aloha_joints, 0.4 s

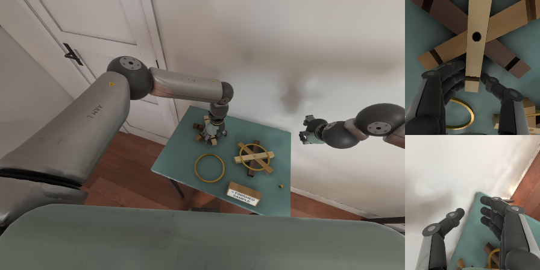R joints 116 83 -125 133 -65 -46 -54, 505 -439 161, 63 -30 -71, -77 -20 -60, 30, tips 0 -25 145, 23 23 146, 0 23 147, -23 23 147. L joints 93 -2 -115 76 -68 8 -85, 528 -36 21, 1 4 -100, 27 -96 -3, 29, tips 0 24 144, 23 -23 147, 0 -23 147, -23 -23 147. Torso joints 760. Base. Camera 127 1 636, 57 3 -82, 5 -100 0
[1.622, -0.033, -2.005, 1.329, -1.191, 0.135, -1.488, 0.23, 0.000, 0.024, 0.144, 0.023, -0.023, 0.147, 0.000, -0.023, 0.147, -0.023, -0.023, 0.147, 2.024, 1.446, -2.181, 2.320, -1.132, -0.809, -0.947, 0.24, 0.000, -0.025, 0.145, 0.023, 0.023, 0.146, 0.000, 0.023, 0.147, -0.023, 0.023, 0.147, 0.760, 0.000, 0.000, 0.000]

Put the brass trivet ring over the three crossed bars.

[1.679, -0.006, -1.961, 1.391, -1.237, 0.160, -1.454, 0.32, 0.000, 0.029, 0.145, 0.023, -0.028, 0.147, 0.000, -0.028, 0.147, -0.023, -0.028, 0.147, 1.986, 1.234, -2.155, 2.365, -1.244, -0.671, -1.043, 0.24, 0.000, -0.025, 0.145, 0.023, 0.023, 0.146, 0.000, 0.023, 0.147, -0.023, 0.023, 0.147, 0.760, 0.000, 0.000, 0.000]
